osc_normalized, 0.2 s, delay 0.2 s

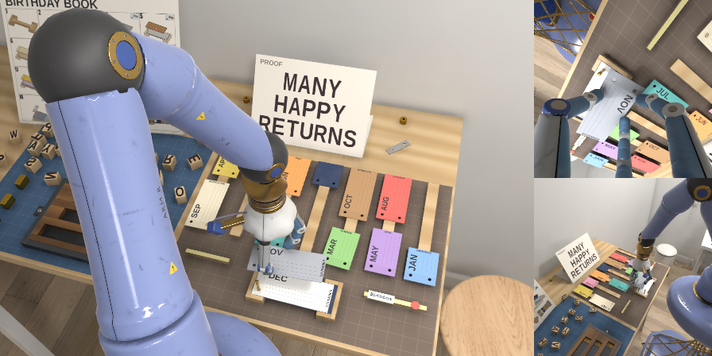R 393 18 80, 0 0 -100, 100 9 0, 48, tips 0 -39 147, 22 17 149, -23 16 149. Base. Camera -57 -171 896, 58 24 -78, 30 -95 -7

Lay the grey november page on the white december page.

[-0.025, -0.045, -0.013, 0.000, 0.000, 0.000, 0.54, 0.000, 0.000, 0.000, 0.000, 0.000, 0.000, 0.000, 0.000, 0.000, 0.000, 0.000, 0.000]
